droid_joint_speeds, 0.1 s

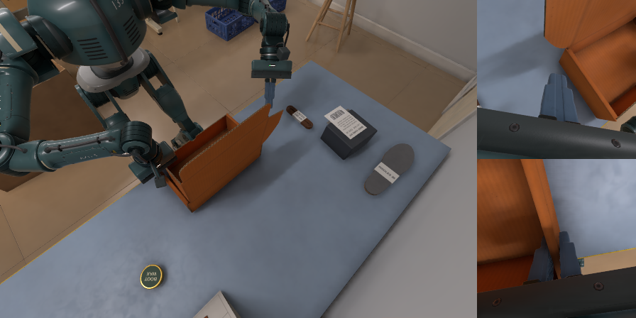R joints 79 31 -77 89 80 -96 56, 505 -130 830, 1 1 -100, 1 -100 -1, 9. L joints 68 56 -55 97 86 -65 -8, 573 231 931, 48 -47 -74, -69 -73 2, 0. Torso joints 283. Base. Camera 874 -157 1476, -36 32 -88, 67 74 -1

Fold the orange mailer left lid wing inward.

[0.00, 0.00, 0.00, 0.00, 0.00, 0.00, 0.00, 1.00, -0.04, -0.21, 0.23, -0.74, 0.70, -0.14, -1.35, 1.00, 0.000, 0.000, 0.000, 0.00]
